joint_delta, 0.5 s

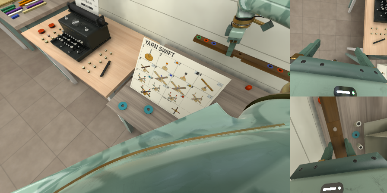R joints 61 79 -63 81 118 -119 11, 369 -592 228, -22 -13 -97, -52 86 0, 35. L joints 68 81 -59 132 94 -104 -77, 422 383 331, 47 18 -87, 35 -94 -1, 110. Torso joints 420. Base. Camera 104 -26 637, 43 -18 -89, -39 -92 0

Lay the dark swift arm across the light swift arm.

R500503500504501499502490 L500503500503500502500500 B406512457
